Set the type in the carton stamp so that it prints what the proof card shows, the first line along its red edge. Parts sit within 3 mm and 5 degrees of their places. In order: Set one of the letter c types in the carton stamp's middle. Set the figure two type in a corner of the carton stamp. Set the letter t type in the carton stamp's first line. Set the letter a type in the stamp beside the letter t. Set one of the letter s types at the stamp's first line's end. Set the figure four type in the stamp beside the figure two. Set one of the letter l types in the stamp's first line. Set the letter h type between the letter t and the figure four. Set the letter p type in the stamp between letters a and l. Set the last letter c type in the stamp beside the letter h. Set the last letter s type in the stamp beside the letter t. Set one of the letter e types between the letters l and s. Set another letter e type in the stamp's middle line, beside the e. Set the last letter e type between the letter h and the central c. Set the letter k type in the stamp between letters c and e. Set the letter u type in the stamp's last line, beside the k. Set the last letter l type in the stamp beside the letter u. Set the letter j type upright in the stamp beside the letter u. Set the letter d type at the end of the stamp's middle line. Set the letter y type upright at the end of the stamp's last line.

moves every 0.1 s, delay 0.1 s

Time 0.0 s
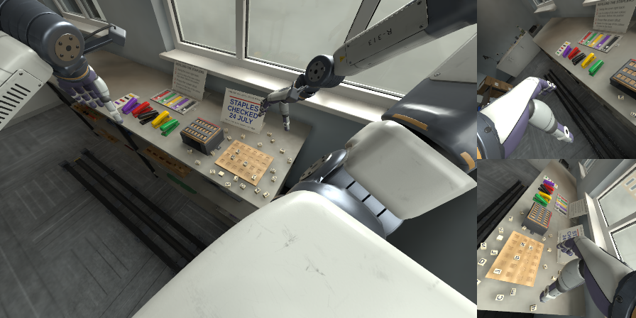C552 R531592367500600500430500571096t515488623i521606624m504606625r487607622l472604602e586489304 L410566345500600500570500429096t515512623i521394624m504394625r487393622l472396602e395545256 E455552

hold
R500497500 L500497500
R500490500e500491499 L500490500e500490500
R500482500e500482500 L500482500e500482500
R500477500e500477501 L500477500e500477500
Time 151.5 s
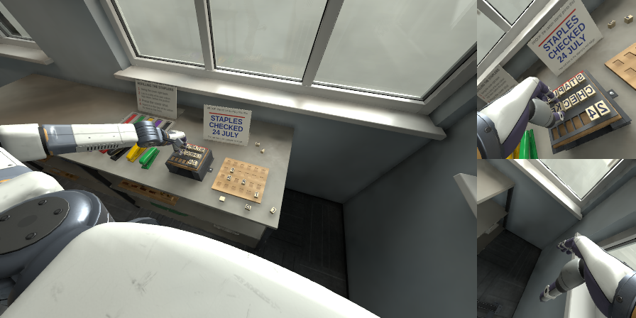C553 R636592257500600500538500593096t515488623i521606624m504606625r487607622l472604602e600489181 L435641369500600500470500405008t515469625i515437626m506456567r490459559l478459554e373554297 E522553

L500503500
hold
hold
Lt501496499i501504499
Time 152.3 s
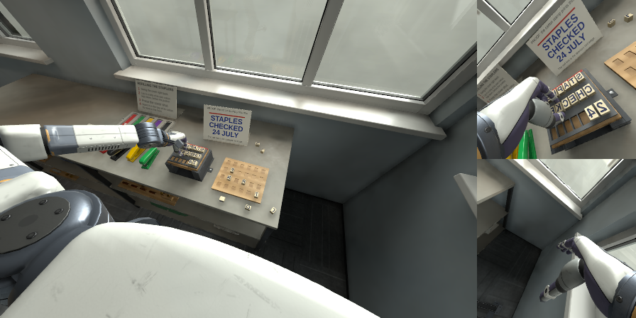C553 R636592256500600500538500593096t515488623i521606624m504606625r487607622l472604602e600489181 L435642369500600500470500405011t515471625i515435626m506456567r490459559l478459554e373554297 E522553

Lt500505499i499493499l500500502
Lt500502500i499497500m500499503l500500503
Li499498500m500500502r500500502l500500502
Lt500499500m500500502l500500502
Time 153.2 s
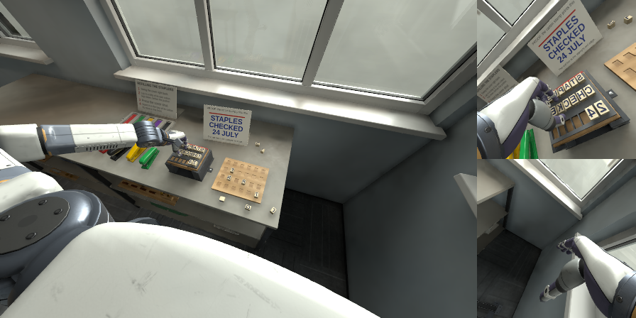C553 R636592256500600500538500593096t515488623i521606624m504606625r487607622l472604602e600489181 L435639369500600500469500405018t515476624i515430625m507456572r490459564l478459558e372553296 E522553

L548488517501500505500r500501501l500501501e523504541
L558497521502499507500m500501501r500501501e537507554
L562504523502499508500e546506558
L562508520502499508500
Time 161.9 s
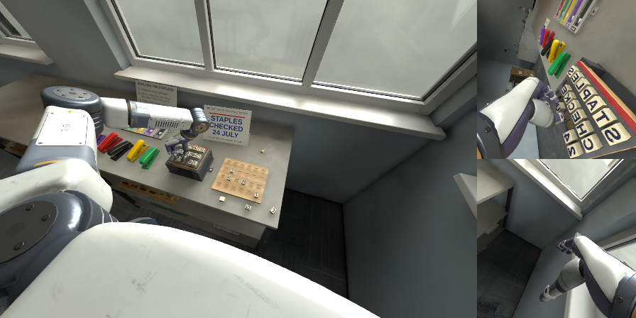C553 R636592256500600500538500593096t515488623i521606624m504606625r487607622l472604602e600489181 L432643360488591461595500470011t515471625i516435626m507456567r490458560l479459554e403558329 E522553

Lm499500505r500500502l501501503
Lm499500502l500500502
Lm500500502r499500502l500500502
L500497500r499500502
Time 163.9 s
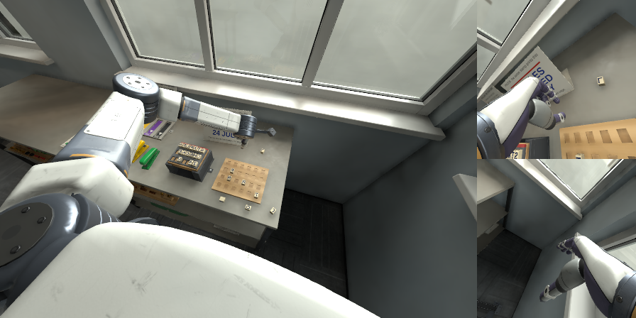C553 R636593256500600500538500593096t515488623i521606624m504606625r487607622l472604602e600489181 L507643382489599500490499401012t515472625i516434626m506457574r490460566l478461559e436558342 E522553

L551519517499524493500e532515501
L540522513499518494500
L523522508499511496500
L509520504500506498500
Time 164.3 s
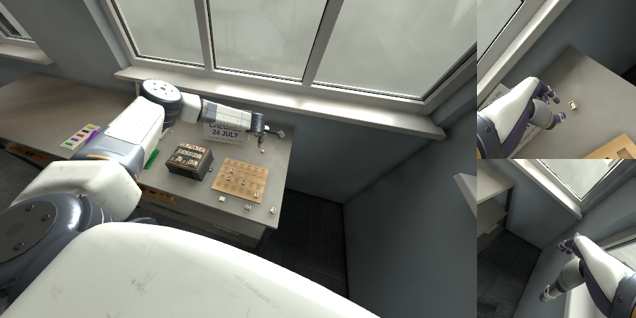C553 R636592256500600500538500593096t515488623i521606624m504606625r487607622l472604602e600489181 L529650388498600500456499410012t515472625i516434626m506457574r490460566l478461559e449563342 E522553

L501512502
L499505501
hold
hold
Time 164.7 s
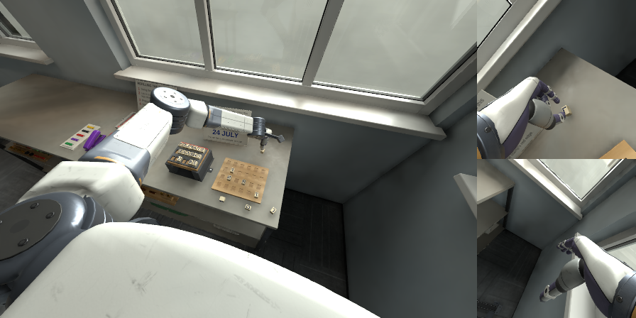C553 R636592256500600500538500593096t515488623i521606624m504606625r487607622l472604602e600489181 L532655389500600500451500413012t515472625i516434626m506457574r490460566l478461559e452567342 E522553

L500505500t500503500i500497500
L500511500
L500516500i499498500
L500517501
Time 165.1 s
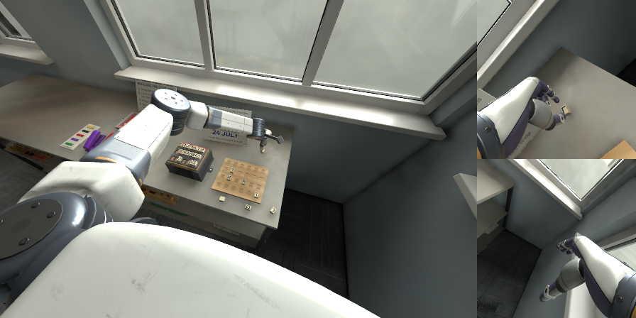C553 R636592257500600500538500593096t515488623i521606624m504606625r487607622l472604602e600489181 L532657389500600500451500413015t515474625i516432626m506457574r490460566l478461559e452568341 E522553

L500514500
L500510500
L500505500
hold
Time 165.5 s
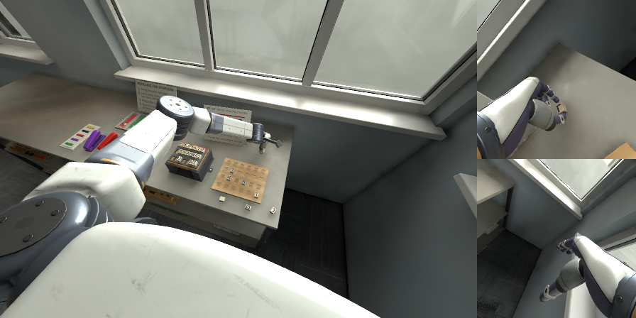C553 R636592256500600500538500593096t515488623i521606624m504606625r487607622l472604602e600489181 L532663390500600500451500413016t515475625i515432626m506457574r490460566l478461559e454572340 E522553

hold
hold
Lt500494500i500507500
hold
Lt500494500i501507500
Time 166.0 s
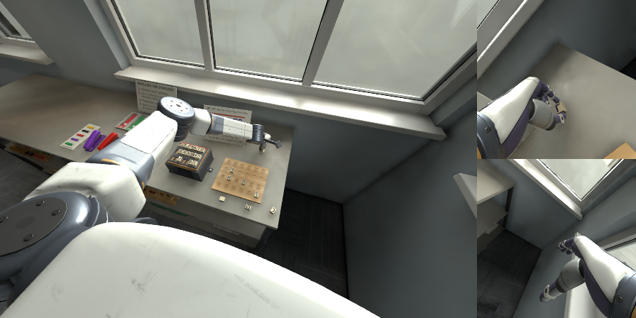C553 R636592256500600500538500593096t515488623i521606624m504606625r487607622l472604602e600489181 L532663390500600500451500413011t515472625i515435626m506457574r490460566l478461559e454573340 E522553

Lt500498499i501504499
Lt500494498i501508498m500500499r500500499l501500499
Lm500500497r500500497l501499498
L497496499500501500500t501492498l501500497
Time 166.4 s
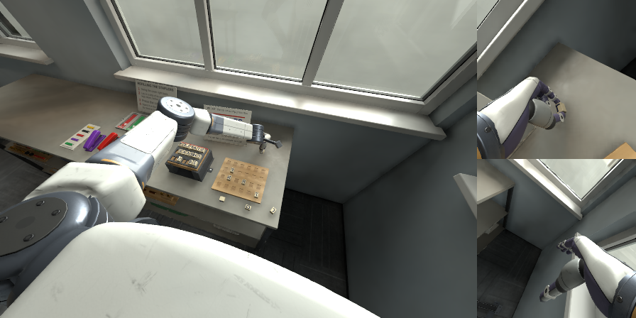C553 R636592256500600500538500593096t515488623i521606624m504606625r487607622l472604602e600489181 L532663390500600500451500413009t515471624i515438626m506457573r490460565l479461559e454572340 E522553

L493488498500504500500t501493499i501507498m500500497r500500497e490487504
L481480495500512500500m500500497r500500497l500500498
L465477490500523500500
L457480489499527500500m500500497r500499498l500499498
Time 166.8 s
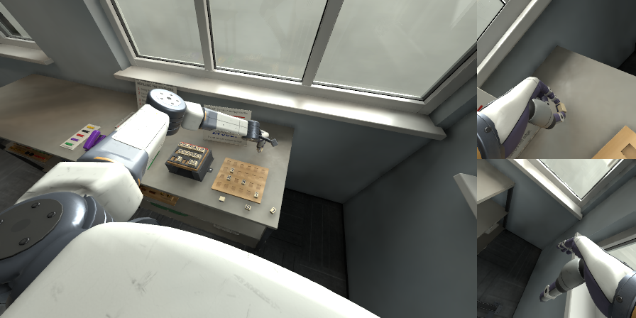C553 R636592256500600500538500593096t515488623i521606624m504606625r487607622l472604602e600489181 L526658388500600501441500419009t515471625i515438626m506456569r490460562l479461555e448568342 E522553

L464485491499523500500
L473489492499520500500e482472500
L477492493499518500500m500500499r500499498l500499499e486475499
L478491495500517500500e479488496
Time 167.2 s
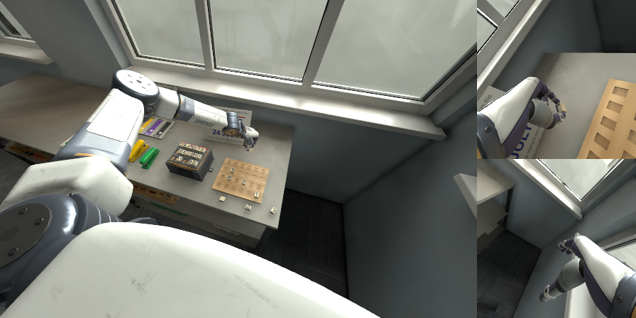C553 R636592256500600500538500593096t515488623i521606624m504606625r487607622l472604602e600489181 L513652384500600500418500442009t515471625i515438626m507456567r490459560l478460554e434556342 E522553

L476492494500518500500e466511491
L474491492500521500500
L472491492500523500500
L473490493500523500500
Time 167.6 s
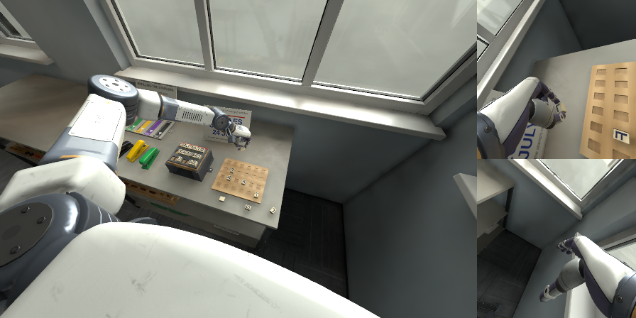C553 R636593256500600500538500593096t515488623i521606624m504606625r487607622l472604602e600489181 L503648382500600500406500466009t515471625i515438626m507456567r490458559l478459553e422557339 E522553

L469489492500528500500
L462487490500536500500
L456485488500541500500e483504491
L453484487499543500500e490498495
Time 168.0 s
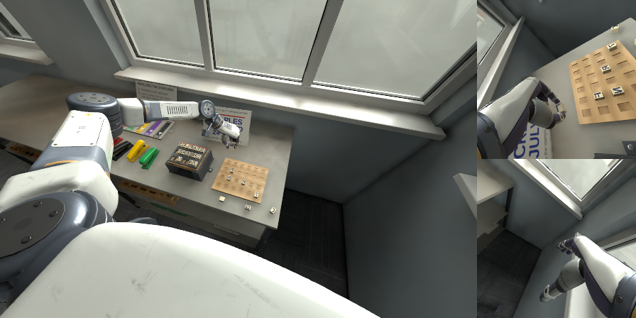C553 R636593257500600500538500593096t515488623i521606624m504606625r487607622l472604602e600489181 L488643378500600501400500509009t515471625i515438626m507456567r490458559l478459553e410564333 E522553

L454484488499544500500e495497497
L454484488499544500500e498496499
L453485488500544501500e499492501
L451484488500544501500
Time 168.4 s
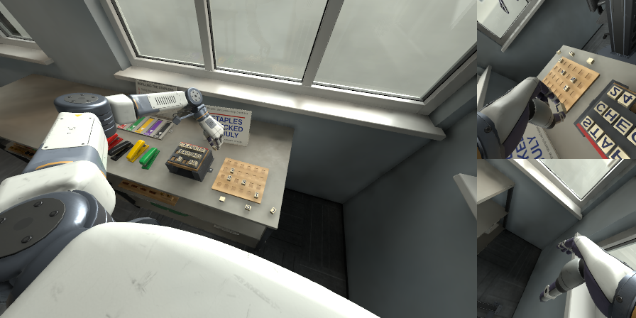C553 R636593256500600500538500593096t515488623i521606624m504606625r487607622l472604602e600489181 L470637373502600501424501564009t515471625i515438626m507456567r490458559l478459553e406563331 E522553

L449484486500544502500
L447484486500544502500
L445487486500543502500e487488493
L443491486500542502500e483488490
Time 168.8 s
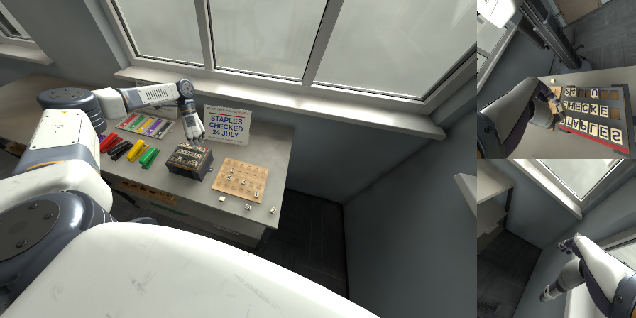C553 R636592257500600500538500593096t515488623i521606624m504606625r487607622l472604602e600489181 L449630367502600501475500597009t515471625i515438626m507456567r490458559l478459553e403559329 E522553

L447501486500538502500e482493488
L456514488500530502500e485500488
L471521493500521502500e493504494
L486522498500513501500e501505501
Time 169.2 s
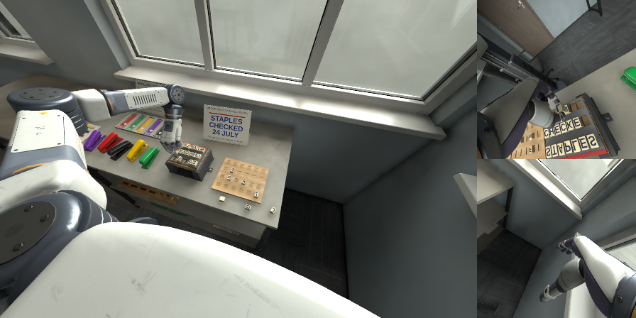C553 R636592257500600500538500593096t515488623i521606624m504606625r487607622l472604602e600489181 L429632362502600500523500597009t515471625i515438626m507456567r490458559l478459553e395557324 E522553

L496516500500507501500
hold
L500501500
hold
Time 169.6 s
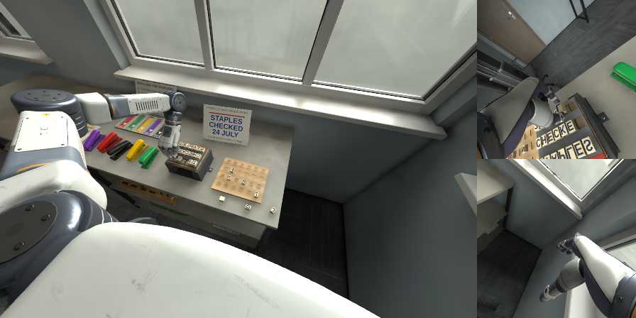C553 R636592256500600500538500593096t515488623i521606624m504606625r487607622l472604602e599489180 L427636361501600500532500595009t515471625i515438626m507456567r490458559l478459553e395557324 E522553

hold
L500504500
L500509499
L500510499
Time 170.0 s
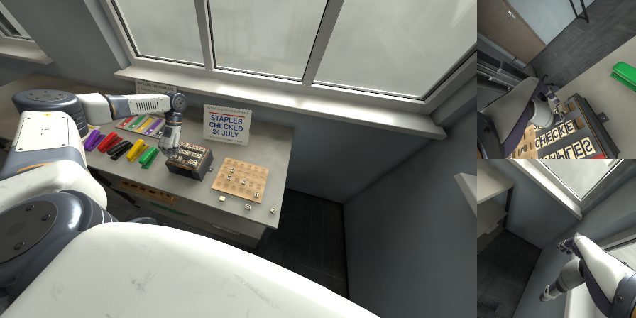C553 R636592256500600500538500593096t515488623i521606624m504606625r487607622l472604602e600489180 L427637361501600500532500595009t515471625i515438626m507456567r490458559l478459553e396557324 E522553

L500508499
L500506500
L500505500
L500504500
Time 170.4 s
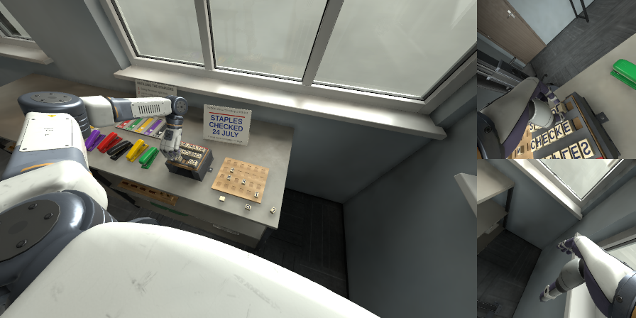C553 R636592256500600500538500593096t515488623i521606624m504606625r487607622l472604602e600489180 L427640361501600500532500595009t515471625i515438626m507456567r490458559l478459553e396558325 E522553

L500505500
L500504500
hold
hold
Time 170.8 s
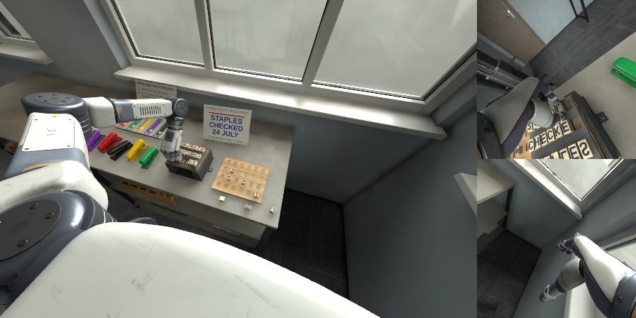C553 R636592256500600500538500593096t515488623i521606624m504606625r487607622l472604602e600489180 L427642361501600500532500595009t515471625i515438626m507456567r490458559l478459553e397559325 E522553

Lt501495499i500504499
Lt500498500i500501500
Lt500501500i500499500
Lt500504500i500497500
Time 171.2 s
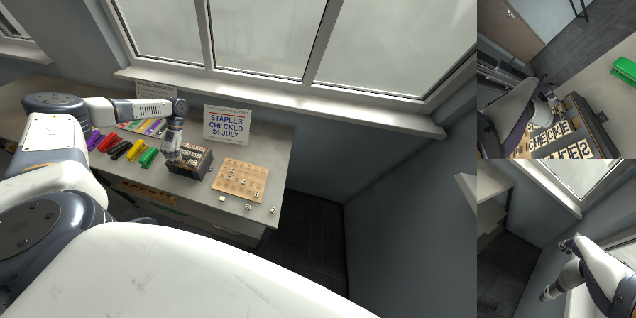C553 R636592257500600500538500593096t515488623i521606624m504606625r487607622l472604602e600489180 L427642361501600500532500595010t515471625i515437626m507456567r490458559l478459553e397559325 E522553

L500500500t500506500i500494500
Lt500505499i500494499m500501503r500500502l501501502
Li500497499m500500505r500500504l501502503
Lm500500505l500501502
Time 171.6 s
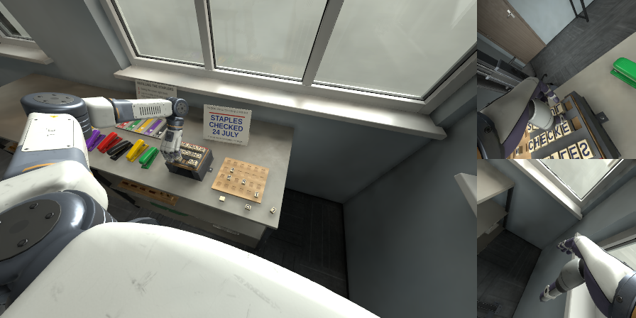C553 R636592257500600500538500593096t515488623i521606624m504606625r487607622l472604602e600489180 L427642361501600500532500595016t515475625i515432626m507456567r490458559l478459554e397559325 E522553

Li500501500m500500504r500500503l500500502
Ll500500502
L500497500m500500502r500500502
L501487499500501500500r500500502l500500502
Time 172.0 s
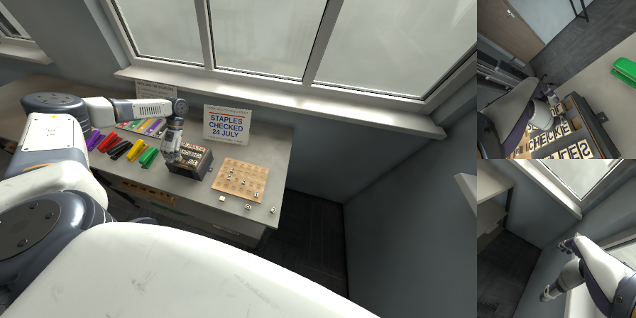C553 R636592257500600500538500593096t515488623i521606624m504606625r487607622l472604602e600489180 L427642361501600500532500595016t515475624i515432625m507457573r490459563l478461557e397559325 E522553

L507479496t500501501
L525479488500503500500t500498500r500501501l500500502
L543486479499504501500t500497500r500501501e509496507
L556495473500506501500e519499514
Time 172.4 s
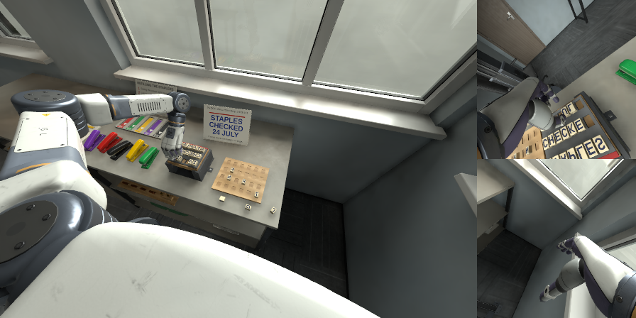C553 R636592257500600500538500593096t515488623i521606624m504606625r487607622l472604602e600489180 L434634357501600500535500594017t515476624i515432625m507457574r490459565l478461559e396557324 E522553

L560503472500506500500l501500500e523503516
L561508470499507500500e530507519
L561510470499507500500
L560510470500508499500
